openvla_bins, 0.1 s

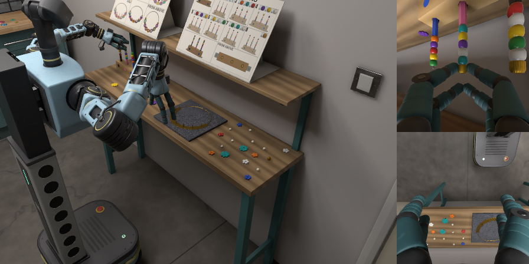R -143 -75 1192, -1 81 58, -67 -44 60, 112, tips 19 -66 131, 19 66 131, -19 66 131, -19 -66 131. L -423 -506 1959, 86 32 39, -15 -57 81, 9, tips 18 12 131, 19 -13 131, -19 -6 129, -19 7 129. Base. Camera 1706, 1 -81 -58

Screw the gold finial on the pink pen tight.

128 128 128 128 128 128 255 128 128 128 128 128 128 128 128 128 128 128 128 128 128 128 128 128 128 34 128 130 128 128 126 128 128 126 128 128 130 128 128 128 128
